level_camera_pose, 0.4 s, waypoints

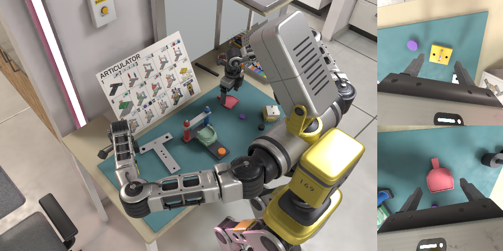R 178 1079 1073, 0 100 0, 62 0 79, 94. L -226 1080 706, 1 100 0, -36 0 93, 74. Base. Camera 1138, 0 77 64, 100 1 0
R544770518500600500562500579094 L443770427501600500464500593074 B500500500

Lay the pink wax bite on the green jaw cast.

R544778518500600500562500578094 L443770427500600500464500593074
